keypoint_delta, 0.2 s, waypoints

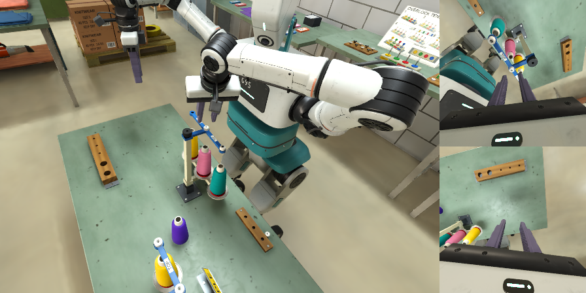R -276 451 813, 0 100 0, -21 0 98, 40. L -12 436 566, -10 92 39, -98 -2 -20, 31. Base. Camera 1499, 4 70 71, 100 -6 0

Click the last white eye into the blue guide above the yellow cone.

R500500500 L500482500 B500500500
